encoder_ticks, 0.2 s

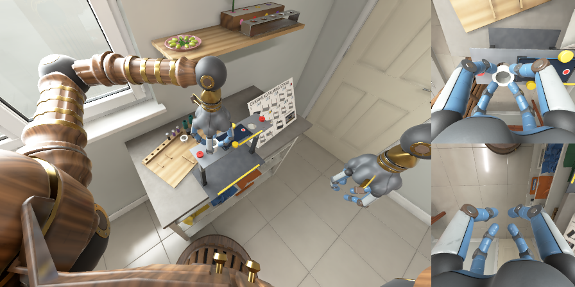R joints 91 84 -90 139 86 -95 47, 426 -410 249, 0 0 -100, 100 2 0, 38, tips 0 -29 179, 28 0 179, 0 29 178, -28 0 179. L joints 43 93 -83 133 97 -93 -86, 480 106 321, 0 0 -100, 100 8 0, 41, tips 0 31 176, 31 0 177, 1 -29 176, -30 0 176. Torso joints 433. Base. Camera 109 14 810, 60 13 -79, 21 -98 0
3082,3001,1025,3630,3023,971,2581,38,0,-29,179,28,0,179,0,29,178,-28,0,179,2543,3101,1105,3559,3147,985,1071,41,0,31,176,31,0,177,1,-29,176,-30,0,176,433,0,0,2048

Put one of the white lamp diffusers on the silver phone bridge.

3082,3001,1025,3630,3023,971,2580,38,0,-29,179,29,0,178,0,28,178,-28,0,178,2546,3100,1105,3561,3146,985,1070,26,0,8,163,0,0,159,-1,5,154,4,-1,154,433,0,0,2048
